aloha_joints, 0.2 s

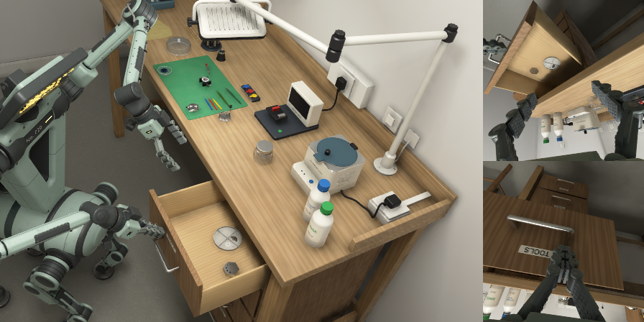R joints 117 60 -121 127 -106 35 -148, 547 -101 127, 51 50 -70, -70 71 0, 0. L joints 141 27 -112 113 -83 78 -88, 541 67 295, 58 12 -81, -21 98 0, 106. Torso joints 218. Camera 891 -880 1286, -12 70 -70, 95 29 12
[2.457, 0.464, -1.949, 1.964, -1.456, 1.368, -1.535, 0.91, 2.048, 1.040, -2.116, 2.213, -1.855, 0.603, -2.582, 0.00, 0.218]

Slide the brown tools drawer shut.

[2.456, 0.465, -1.948, 1.962, -1.455, 1.368, -1.538, 0.92, 2.007, 0.885, -2.084, 2.090, -1.862, 0.572, -2.519, 0.00, 0.218]
